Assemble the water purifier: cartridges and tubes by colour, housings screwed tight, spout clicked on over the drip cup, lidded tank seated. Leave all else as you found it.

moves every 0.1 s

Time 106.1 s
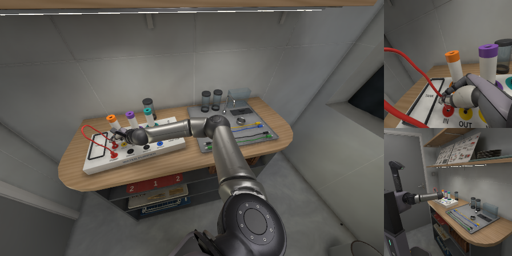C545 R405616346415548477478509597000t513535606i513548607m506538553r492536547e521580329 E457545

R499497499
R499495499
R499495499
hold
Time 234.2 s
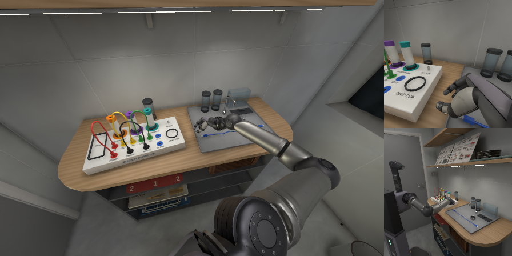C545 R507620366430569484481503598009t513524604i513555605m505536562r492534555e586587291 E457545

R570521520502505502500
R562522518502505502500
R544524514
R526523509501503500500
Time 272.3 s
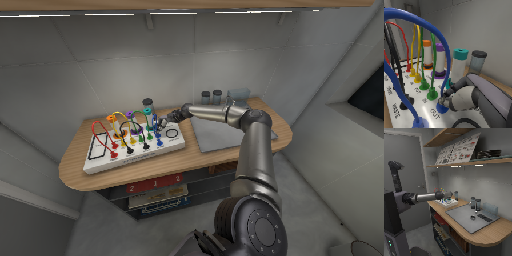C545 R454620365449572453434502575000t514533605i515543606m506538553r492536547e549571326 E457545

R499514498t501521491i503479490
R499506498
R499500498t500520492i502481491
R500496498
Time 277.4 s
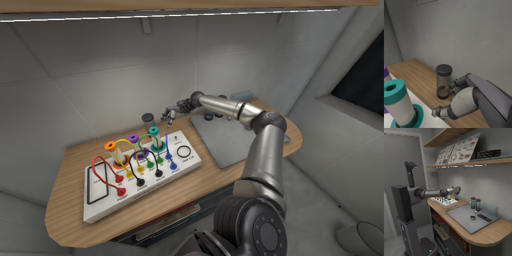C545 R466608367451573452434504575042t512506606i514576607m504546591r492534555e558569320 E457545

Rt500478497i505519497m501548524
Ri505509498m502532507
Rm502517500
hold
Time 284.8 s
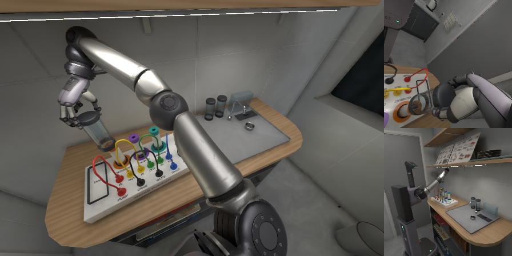C545 R421564324501600500455500411050t514512605i520575607m505575605r492536547e486547309 E457545

hold
R503509500502500500500
R504520501504500501500e523507520
R504534501
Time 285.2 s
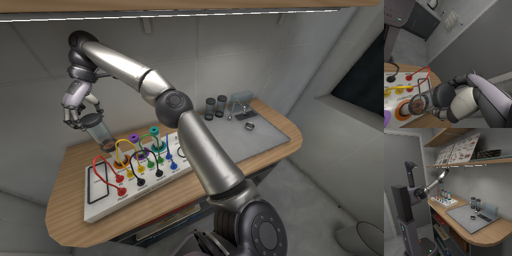C545 R422568325501600502455502411050t514512605i520575607m505575605r492536547e489547312 E457545

R503543500
R502549499
R501549498
R501542498
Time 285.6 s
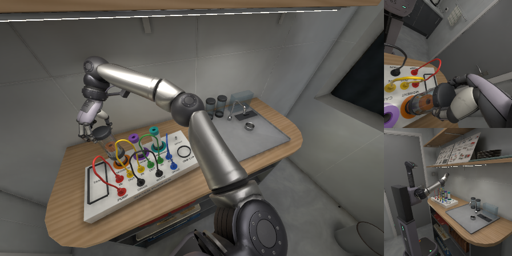C545 R422583325500600504455503411050t514512605i520575607m505575605r492536547e496553319 E457545

R501533498
R500523498
R500516498
R500512498
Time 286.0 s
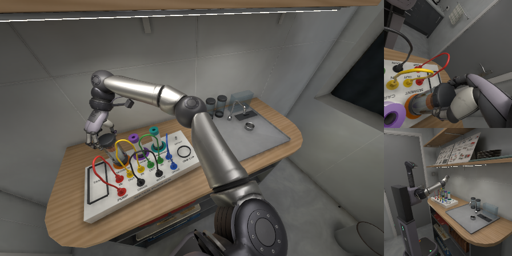C545 R422591325500600504455503411050t514512605i520575607m505575605r492536547e499557321 E457545

R500509498
R500506498
R500503499
R500502499
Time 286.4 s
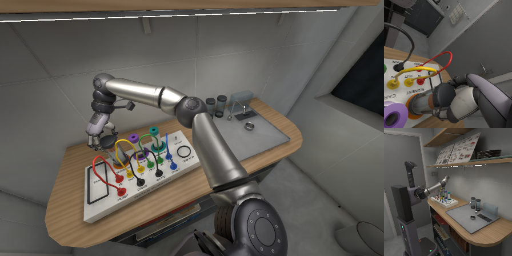C545 R422593325500600504455503411050t514512605i520575607m505574605r492536547e499557322 E457545

hold
hold
R499496499
R499490499
R498485499
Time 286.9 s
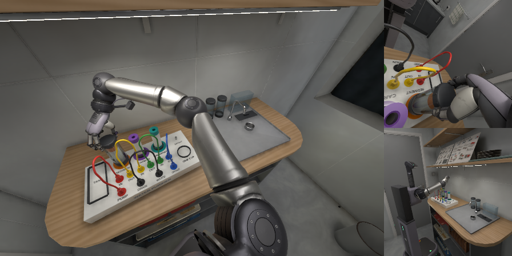C545 R422592325500600503455503411050t514512605i520575607m505574605r492536547e499557321 E457545

R499484499
R499487498
Rt500532491r500501500
hold
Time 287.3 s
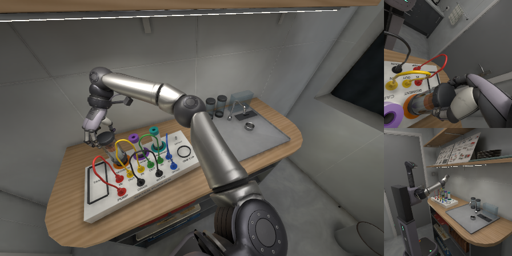C545 R422589325500600503455503411050t513512605i520575607m505574605r492536547e498555320 E457545

R500498499
hold
hold
R500503498
R500508498501501501500
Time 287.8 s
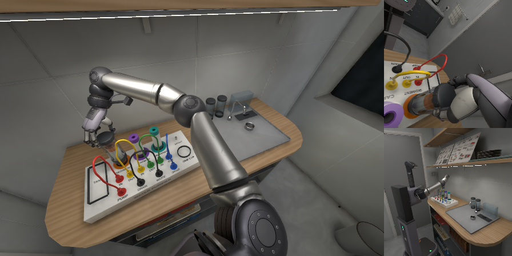C545 R422589325500600504455503411050t513512604i520575607m505574605r492537547e498555320 E457545

R500511498
R500511499
R501509499
R500507498
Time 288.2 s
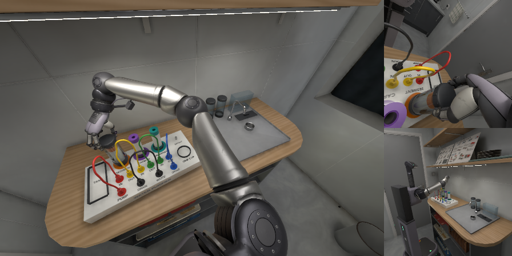C545 R422593325499600504454503411050t513512604i520575607m505574605r492537547e499557321 E457545

R500505498
R500503498
hold
hold
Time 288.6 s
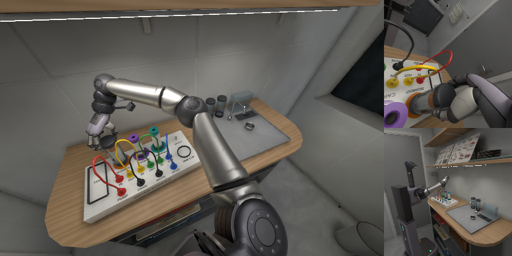C545 R422594325499600504454503411050t513512604i520574607m505574605r492537547e499557322 E457545

R500500498498522499500t502536489i499489501m499474494e519501507
R500500499496544499500t502539486i499487500m499473493
R501500498496563499500t503539486
R501500498497570500500m500472493
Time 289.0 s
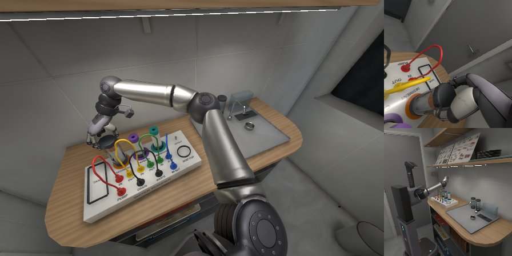C545 R422593325501600502420502440050t513512604i520574607m505575605r492537547e508555324 E457545

R501500498498572501500e542464494
R500500497499571501500
R500501497499569501500
R500501497499567501500
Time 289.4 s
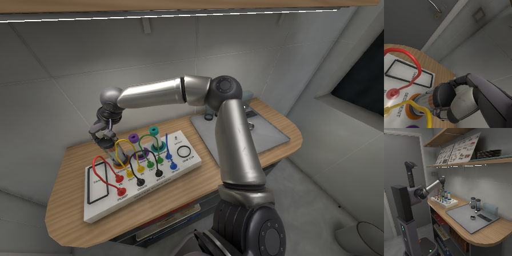C545 R422594325501600500401501514050t513512604i520575607m506575605r492537547e518542320 E457545

R500501498500568501500
R500501498500570500500t503535488i499488500m499474494
R501501499500572500500t501517497i499494500m499488498
R501501500501573499500t500499500i500500501m500499500
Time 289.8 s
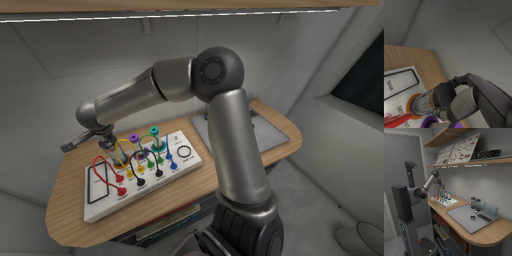C545 R422594324501600499437501578051t513512604i521576607m506576605r492537547e509524303 E457545

R500501501501557500500t500498500i500501500m500501500
R500501502t499497500i500502500m500502500
R500501502500513500500t499497499i499502499m500503500
R501501501500501500500t500491499i499506498m500505500r500499503
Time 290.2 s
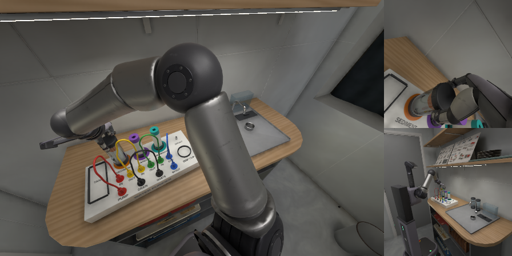C545 R422594325500600500472500596059t513506604i521577608m506579605r492537547e498521292 E457545

R500500500500482500500t500489499i499511497m500502500r500499504e513503514
R499500498500461500500t500492500i499514496m499499500r500499504
R499499498500443500500t500498501i500510497r500499504
R501499498500434501500t500502501i500503499r500499504e548528553
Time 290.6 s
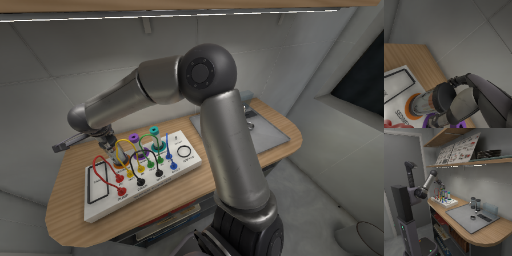C545 R421594325501600499436501577074t512498604i520590604m505579605r492535552e505522299 E457545

R500498499500432501500i500497501m500499500r500499504
R500498499500432502500i500495501
R500498501501432502500i500494501
R500499501501431502500i500494500
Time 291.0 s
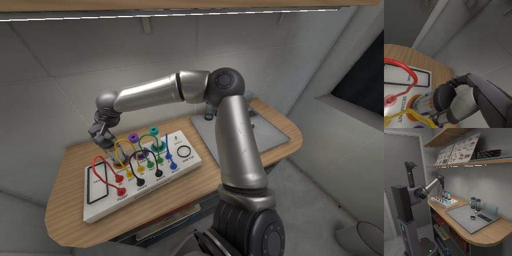C545 R421594324501600500401501512068t512500605i520583606m505578605r492534555e517536316 E457545

R501499501501430501500i500494500
R500499500500430501500
R500499499500429501500e460540508
R499499498500429502500m500499500
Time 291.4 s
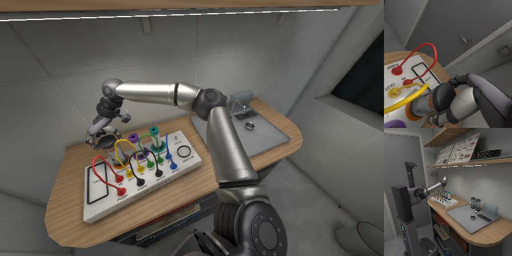C545 R421594325502600501420502440065t512500605i520578605m505578605r492534555e511552324 E457545

R500499498499429502500t500505500i500496500m500495500
R500500499499429501500
R500499498499443501500i500496500m500495500
Ri500501500m500499500
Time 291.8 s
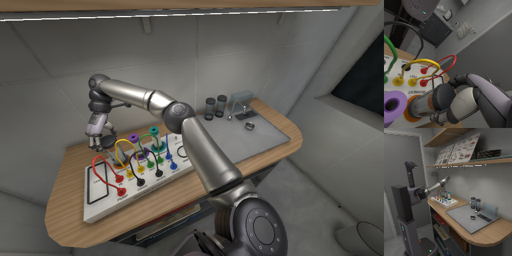C545 R421594325500600499479499402057t512504605i520574605m505573605r492534555e491559318 E457545

Rt501511500i500495500m500494499r500500499
Rt502527497i499487500m500487498r500500497
Rt503541489i499479497m500480495
Rt503539490i499482498
Rt502534492i499483498m500482496r500500498
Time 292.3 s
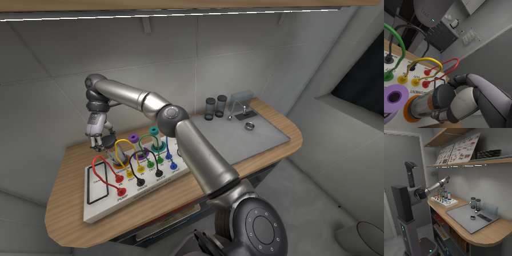C545 R422594325500600499486499401050t513508605i520571606m505571605r492534552e486560315 E457545

Rt501526495i499488499m500487498r500500498
R500500498501505500500t500517498i499493500m500491499r500500498
R500500498501524500500t500512499i499496500m500494500r500500498
R500500499501545500500t500509500i499497500m500495500r500500498e553492526
R501500499500561500500t500507500i499498500m500496500r500501498
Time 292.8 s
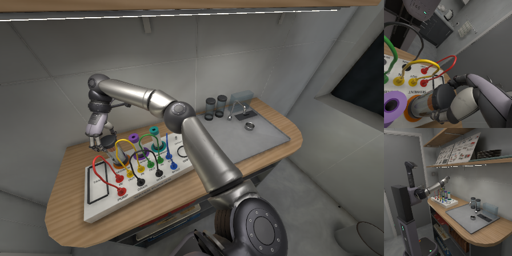C545 R421594325501600501467501406052t513507605i520571606m505572605r492534550e493558319 E457545

R501500499500568500500t500506500i499498500m500497500
R500500499499571500500t501510499i499496500m500494499e561477510
R500500499499571500500t502516498i499492499m500490498
R500500499499570501500t502522497i499488499m500486498
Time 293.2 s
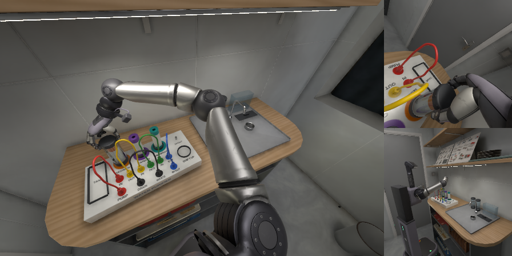C545 R421594325502600501411502454052t513508605i520572605m505573605r492535548e513552324 E457545

R500500499500569501500t502519497i499490499m500488498r500501499e521450478
R500500499500568501500t501514499i499493500m500491499
R500500499500568500500t501508500i499495500m500494500
R501500499500569500500t501506500i499497500m500495500e472440445
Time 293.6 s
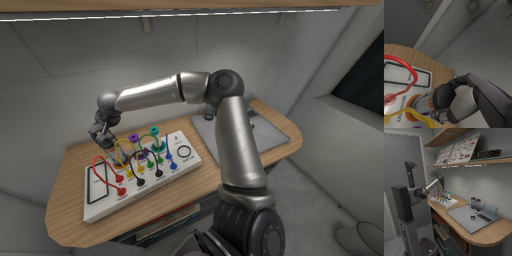C545 R421594324501600499404501527052t512508604i520572605m505573605r492536547e516535315 E457545

R501500500501571500500t501504500i500498500m500496500
R502500501502572499500t501502500i500499500m500498500e452464441
R502500501502570499500t500499500i500499500m500499500
R502499501502550500500t500498500i500501500m500501500
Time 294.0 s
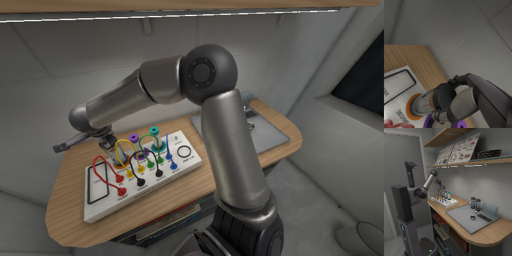C545 R421595325501600499449502586054t512507605i520574605m506574605r492536547e503522297 E457545

R501499500502524500500t500496500i500502500m500502500
R501498500501488500500t500495500i499504500m500504500
R501498500500460500500t500494500i499505500m500504500r500499503e531507528
R500499499500441501500i500502500m500502500r500499504
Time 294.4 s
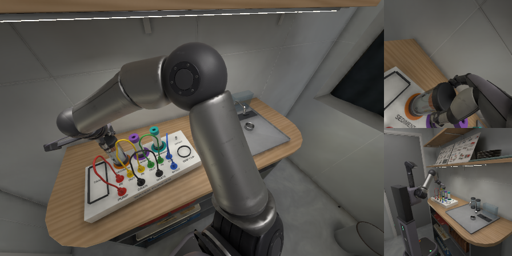C545 R421594325501600499455501589062t512502605i520578605m506577605r492536548e502521296 E457545

R500500499500434501500r500499504
R500499499501432501500r500499504
R500499499501433501500t501500500r500499504e534556558
R500498500501433502500
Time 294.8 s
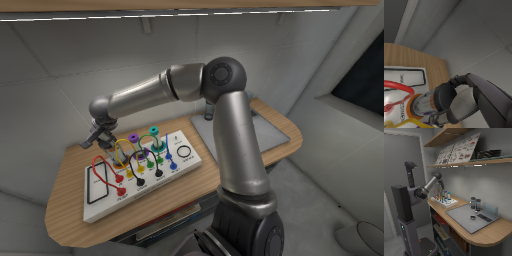C545 R421594324502600500407502536065t512500605i520578605m506578605r492534553e515532312 E457545

R500498501500432502500
R501499502500431501500r500500501
R500499500500430501500
R500499499500429502500
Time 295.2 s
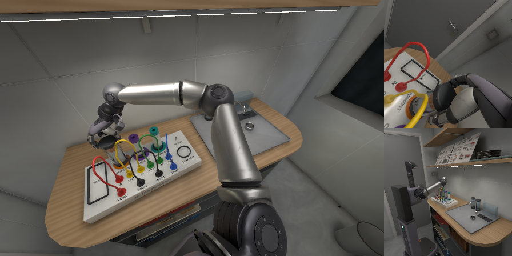C545 R421595325502600500407502464065t513500605i520578605m506578605r492534555e514550323 E457545

R499499498500429502500t500502500i500497500m500498500
R500499498500429502500t500505500i500494500m500495500
R500499498500431501500
R500499498500448501500t500505500i500496500m500495500
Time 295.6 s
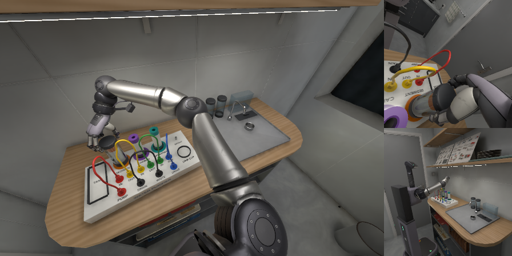C545 R421595325500600500459501409057t513504605i520573605m506574605r492534555e496558320 E457545

Rt500503500m500499500
Rt500514500i499493500m500494499r500500499
Rt500527496i499487499m499488497r500500497
Rt501531495i499485499m499486497
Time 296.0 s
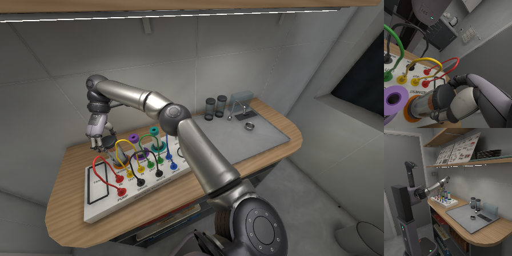C545 R422595325500600500484500401051t513507605i520571605m505572605r492534554e488560316 E457545

Rt501528494i499484498m500486497
Rt500522496i499487499m500489498r500500498
Rt499516498i499491499m500492499r500500498
R500499499500508500500t499509500i500494500m500495500r500500498e510502506
R500499499500528500500t499507500i500495500m500496500r500500498
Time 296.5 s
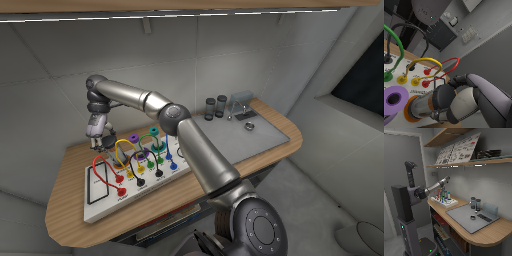C545 R422595325500600500483500402052t513507605i520571605m505572605r492534551e488560316 E457545

R500499499500548500500t499506500i500496500m500497500r500500498
R500499499500563500500t499505500i499497500r500501499
R500500499500569500500t499507500i499496500e564482517
R500500499499571500500t500510499i499494499m500494499r500501499
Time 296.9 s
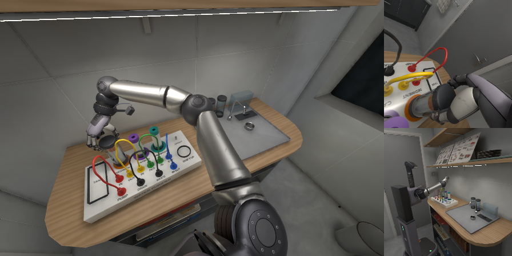C545 R421594325501600501431502427053t512506605i520571605m505572605r492535549e505556323 E457545

R500500499499571501500t501513499i499492500m500492499
R500500499499570501500t501514499r500501498
R500500499500568501500t501510500i499494500m500494500
R501500499500567501500t501507500i499495500m500495500e500440463
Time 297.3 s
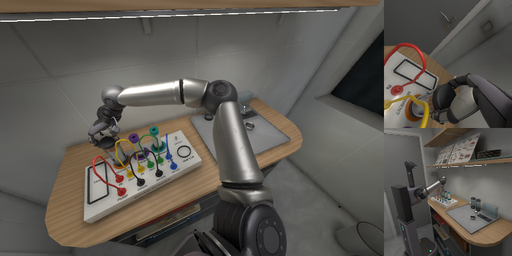C545 R421595324502600500400502496052t512507605i520571605m506572605r492536547e517543320 E457545

R501500500500567501500t501506500m500496500
R502500500500569500500t502507500m499494499r500500501
R502500501501571500500t501506500i500495500m500495499e458454440
R502500501501572499500t500502500i500498500m500498500r499500500
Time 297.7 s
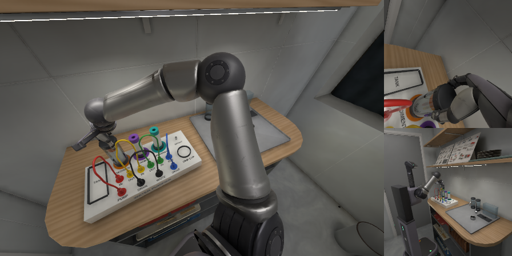C545 R421595324501600499423502564052t512508605i520572605m506573605r492536548e510525304 E457545

R502500501502566500500t500498500i500501500m500501500r500500499
R502500501502545500500t500497500i499502500m500502500
R502499500502517500500t500496500i499503500m500503500
R502499500501482500500t500495500i500504500m500504500r500500501
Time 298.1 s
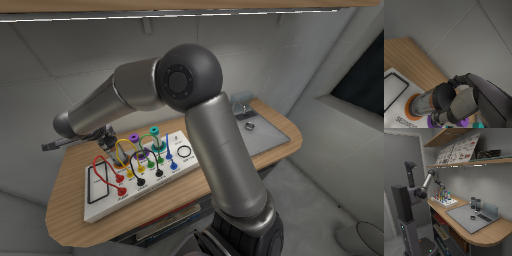C545 R421595325500600500469500595057t512505605i520574605m506575605r492536547e498521293 E457545

R501499499500456500500i500504500r500499504e535508532
R501499499500439500500r500499504
R500499499500433501500t501498500r500499505
R500498500500432502500t501499500r500499504
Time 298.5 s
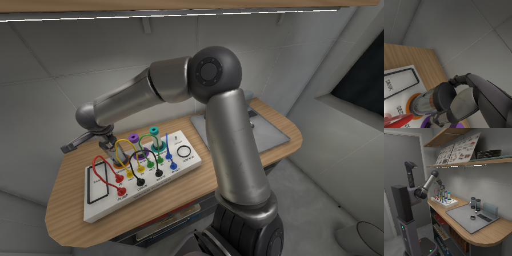C545 R421595325501600500424501565064t512501605i520578605m506578605r492535551e510525304 E457545

R500499500500433502500r500499504
R500499501501433501500
R500499501501432501500m499500500
R500499500501430501500
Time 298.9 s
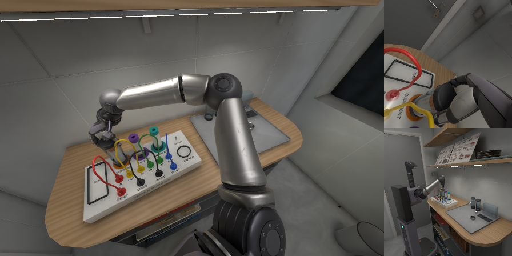C545 R421595324502600500400502497065t513501605i520578605m506578605r492534555e517543320 E457545

R500499500500430501500e471548516
R500499499500429502500
R500499499499429502500t500503500i500496500m500496500
R500499498499429501500t500504500m500495500
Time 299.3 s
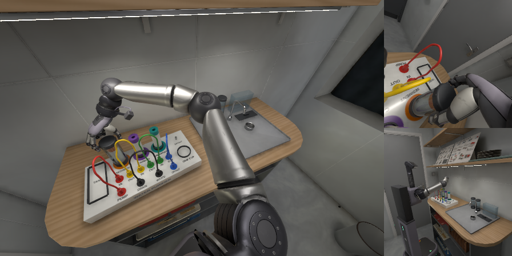C545 R421595325501600501430501428064t513501605i520577605m505578605r492534555e506556323 E457545

R500499498500433501500t500504500i500496500m500495500
R500499497500452501500t500504500i500496500m500496500
Rt500501500i499500500m500499500
R502498499500491500500t500511500i499495500m500495499r500500499
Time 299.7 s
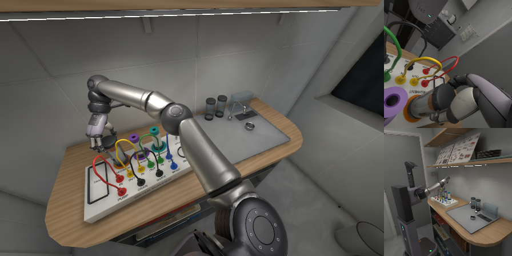C545 R422595325500600500483500402055t513505605i520573605m505573606r492534555e489560317 E457545

Rt501527496i499487499m500487497r500500498
R500499499t503541489i499480497m500480495
Rt503537491i499482498r500500498
R500499498t502529494i499486499m500485497r500500498
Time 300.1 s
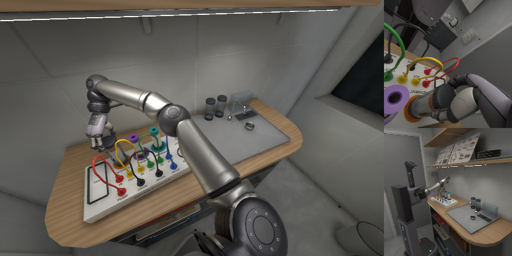C545 R422595325500600500484500401050t513508605i520571605m505572605r492534553e487560316 E457545

Rt501520497i499491499m500490498r500500498
R500499498501512500500t500511499i499496500m500494499r500500498
R500499498501533500500t500507500i499498500m500496500r500500498e539495521
R500499498501553500500t500505500i500499500m500498500r500500498
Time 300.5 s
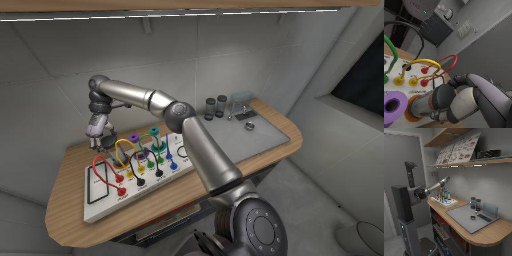C545 R422595325501600501467501406052t513507605i520571605m505572605r492534550e491559318 E457545

R500499499500565500500t500503500i499500500r500501498
R500500499499569500500t500505500i500498500m500497500
R500500499499570501500t501511499i499495500m500493499r500501499e555473505
R500500499499570501500t502519498i499491500m500489498
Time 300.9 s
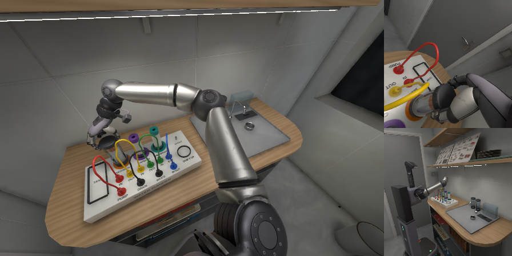C545 R421595325502600501411502454052t513508605i520572605m505573605r492535549e511553324 E457545

R500500499500569501500t502520497i499490499m500488498r500501499
R500500498500568501500t501518498i499489499e513445472
R500500499500567501500t501514499i499492500m500491499r500501499
R500500499500568501500t501508500i499495500m500493500
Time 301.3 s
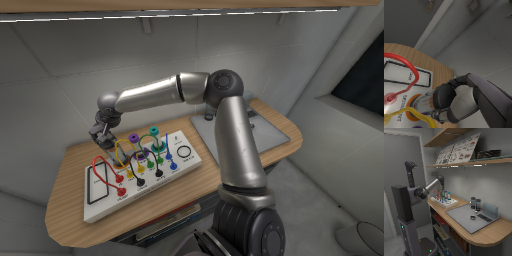C545 R421595324501600500403501526051t512508605i520572605m506573605r492536547e517538317 E457545

R501500500500569500500t502505500i499496500m500494500e466444441
R501500501501571500500t501503500i500497500m500496500
R502500501502571500500t500501500i500499500m500499500e450472443
R502499501502563500500t500499500i500501500m500501500
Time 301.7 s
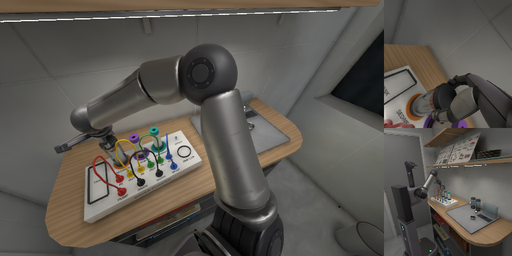C545 R421595325500600499448501585053t513508605i520573605m506574605r492536547e505522299 E457545

R502499500502540500500t500498500i500502500m500502500
R501498500502510500500t500496500i499503500m500503500
R501499500501476500500t500494500i499504500m500504500r500499501
R500499499500451500500r500499504e537509535
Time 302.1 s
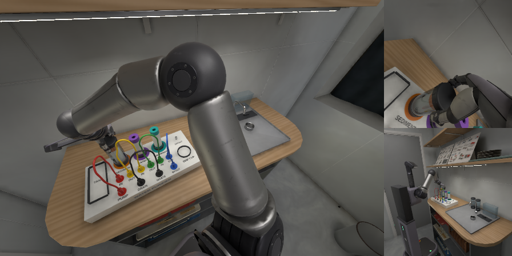C545 R421595325500600500457500590062t513503605i520577605m506578605r492536548e500521293 E457545

R500499499500437500500i500502500r500498505
R500499499500432501500r500498505
R500498500501432501500r500499504
R500499500501433501500r500500503
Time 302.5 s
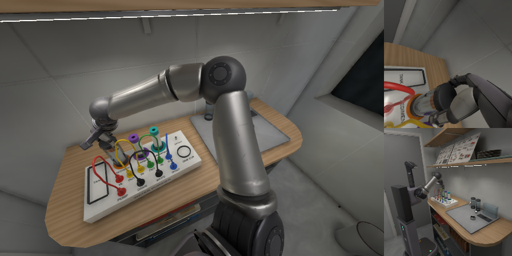C545 R421595324501600500407501538065t513501605i520578605m506578605r492534554e513529310 E457545

R500498501501432501500
R500499501500431501500r500500501e501563537
R500499501500430501500
R500499500500430502500
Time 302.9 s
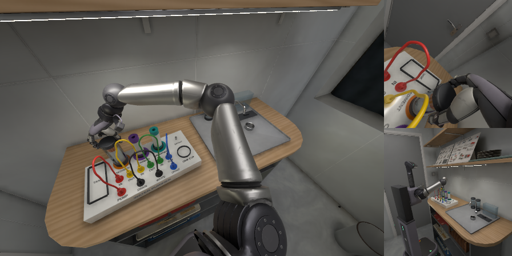C545 R421595325502600500406502465065t513501605i520578605m506579605r492534555e515548322 E457545

R500499498500429502500
R500499498500429502500t500504500i500495500m500495500
R500499498500429501500
R500499498499436501500t500504500i500495500m500495500
